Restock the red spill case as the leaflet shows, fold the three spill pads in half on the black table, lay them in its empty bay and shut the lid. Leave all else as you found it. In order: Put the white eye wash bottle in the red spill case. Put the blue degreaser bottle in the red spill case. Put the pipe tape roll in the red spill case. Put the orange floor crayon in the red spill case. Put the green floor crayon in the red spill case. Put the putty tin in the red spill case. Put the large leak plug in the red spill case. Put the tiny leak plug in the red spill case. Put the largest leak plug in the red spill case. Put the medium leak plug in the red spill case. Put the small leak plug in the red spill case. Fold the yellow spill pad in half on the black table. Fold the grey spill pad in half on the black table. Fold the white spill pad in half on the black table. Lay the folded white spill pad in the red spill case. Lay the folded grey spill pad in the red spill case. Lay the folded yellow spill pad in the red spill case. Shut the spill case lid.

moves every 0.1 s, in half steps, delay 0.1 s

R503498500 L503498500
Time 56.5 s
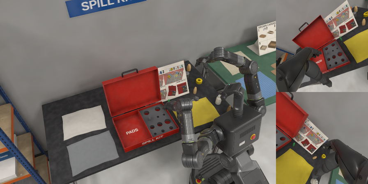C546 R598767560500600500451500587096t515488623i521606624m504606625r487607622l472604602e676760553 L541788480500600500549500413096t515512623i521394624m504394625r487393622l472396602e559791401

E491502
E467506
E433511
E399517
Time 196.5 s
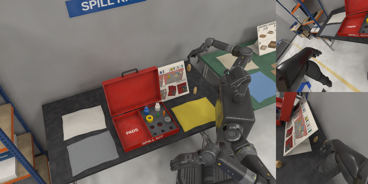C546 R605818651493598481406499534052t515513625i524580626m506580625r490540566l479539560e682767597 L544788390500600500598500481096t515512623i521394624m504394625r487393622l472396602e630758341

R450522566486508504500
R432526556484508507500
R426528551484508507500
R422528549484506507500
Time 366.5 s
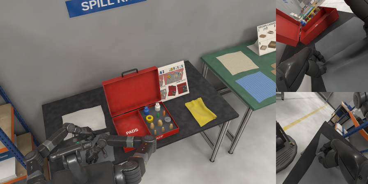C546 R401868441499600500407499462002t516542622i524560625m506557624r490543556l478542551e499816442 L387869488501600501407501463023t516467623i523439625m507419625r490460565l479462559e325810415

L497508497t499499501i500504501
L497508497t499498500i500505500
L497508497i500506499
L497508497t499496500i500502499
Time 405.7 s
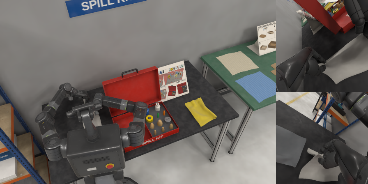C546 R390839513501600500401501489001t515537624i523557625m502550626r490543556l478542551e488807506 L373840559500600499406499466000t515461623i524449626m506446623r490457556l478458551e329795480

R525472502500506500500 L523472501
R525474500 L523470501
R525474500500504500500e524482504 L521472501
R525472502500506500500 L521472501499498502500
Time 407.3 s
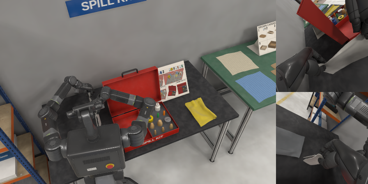C546 R404824516501600501400501500001t515537624i523557625m501550626r490543556l478542551e500799506 L386825560499600499407498463000t515461623i525449626m506446623r490457556l478458551e334788484

hold
hold
hold
hold
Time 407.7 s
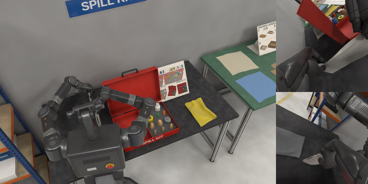C546 R404824516502600501400502500001t515537624i523557625m501550626r490543556l478542551e500799506 L386825560499600499407498463000t515461623i525449626m506446623r490457556l478458551e334788484

hold
hold
hold
hold
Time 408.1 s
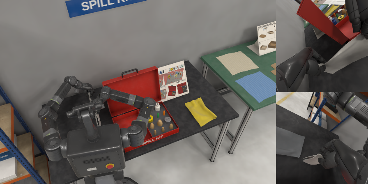C546 R404824516502600501400502500001t515537624i523557625m501550626r490543556l478542551e500799506 L386825560499600499407498463000t515461623i525449626m506446623r490457556l478458551e334788484

hold
hold
hold
R499504497 L498502499
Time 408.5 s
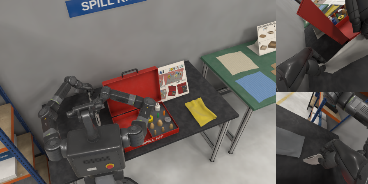C546 R404824516502600501400502500001t515537624i523557625m501550626r490543556l478542551e500799506 L386825560499600499407498463000t515461623i525449626m506446623r490457556l478458551e334788484

R496508499 L496506499501500498500
R494516498 L494514498
R494520498500498500500 L492520497503500497500e491508495
R492528497501498498500 L492528497503500497500
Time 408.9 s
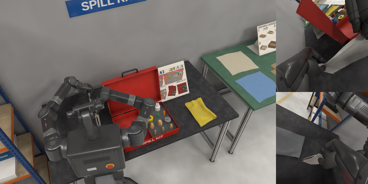C546 R403827516502600501400502499001t515537624i523557625m501550626r490543556l478542551e500800506 L385828560500600499407500463000t515461623i525449626m506446623r490457556l478458551e333790484

R492532497501496498500 L492532497503500497500
R491536497 L490534499501500496500
R490536499501498498500 L488532498502500494500
R487534496501498498500 L483530494
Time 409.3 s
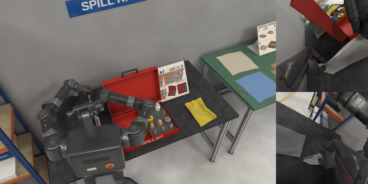C546 R402833516503600501400503498001t515537624i523557625m501550626r490543556l478542551e498803505 L383834560502600500407502463000t515461623i525449626m506446623r490457556l478458551e331793482

R481528494501496498500 L480526491503500497500
R476526490501494498500 L476524490503500497500
R472522488501494496500 L472522488
R471522486501494496500 L472520488501500496500
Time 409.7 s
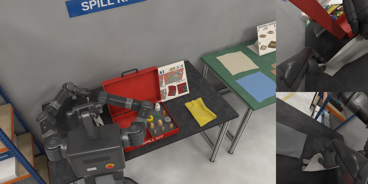C546 R398839515504600501400504495001t515537624i523557625m502550626r490543556l478542551e493805505 L379839559505600502407505463000t515461623i525449626m506446623r490457556l478458551e328797479

R472520488501494496500 L472518488501500496500
R473522487501494496500 L472520488501500496500
R472520488501494496500 L472520488501500496500
R473522487501494496500 L472522488501500496500
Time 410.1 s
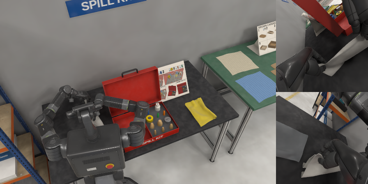C546 R392843513507600502401507491001t515537624i523557625m502549626r490543556l478542551e487807506 L374843557507600503408508463000t515461623i525449626m506446623r490457556l478458551e325800476

R472522488501494496500 L474520489501500496500
R472520488501494496500 L472520488501500496500
R472520488501494498500 L472520488
R473520487501494498500 L472520488501500496500
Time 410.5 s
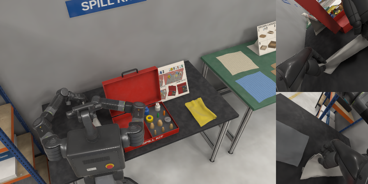C546 R386848511510599503402510486001t515537624i523557625m502549626r490543556l478542551e481808506 L368848555510599504408511463000t515461623i525449626m506446623r490457556l478458551e322803472

R475520487501494496500 L474520489
R474520489501494496500 L474520489501500496500
R474520489501494496500 L474520489
R474522489501494496500 L472522488503500497500
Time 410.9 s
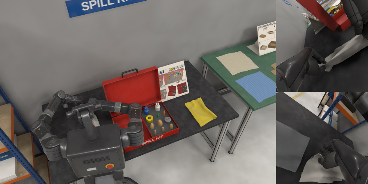C546 R381852509512599504402513482001t515537624i523557625m502549626r490543556l478542551e474809505 L362853553512599505408513463000t515461623i525449626m506446623r490457556l478458551e320805469

R473520487501494496500 L474520489503500497500e487506487
R473520487501494498500 L475520487501500496500
R472520488501494498500 L474518489
R472520488501494496500 L472520488501500496500
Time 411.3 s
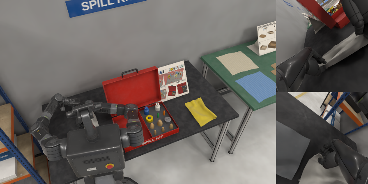C546 R376856507514599505404515478001t515537624i523557625m502549626r490543556l478542551e468810504 L358856551514599506408515463000t515461623i525449626m506446623r490457556l478458551e318807467

R474522489501496496500 L474520489
R473520487501494496500e467498493 L475522487501500496500
R473520487501494498500e467488497 L474520489501500496500
R472520488501494496500e465480499 L472520488
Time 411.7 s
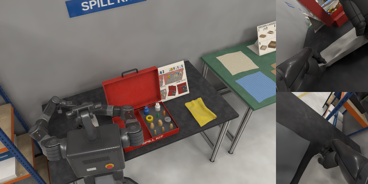C546 R370861505517598506405518475001t515537624i523557625m502549626r490543556l478542551e461810502 L353861550517598507409518463000t515461623i525449626m506446623r490457556l478458551e317809464

R476520490501494496500e465486497 L474518489503500497500
R476518490e467494493 L476518490
R482514492501496498500e473502491 L480514491
R485510493 L488510492501500498500
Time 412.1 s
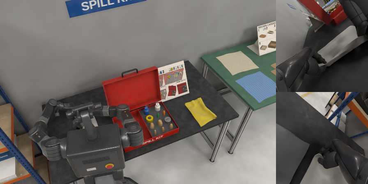C546 R365865503519598507406520472001t515537624i523557625m502549626r490543556l478542551e455808501 L347865548518598508409520463000t515461623i525449626m506446623r490457556l478458551e316810462

R492506493 L492506493
R495502496502498501500
hold
L503498499
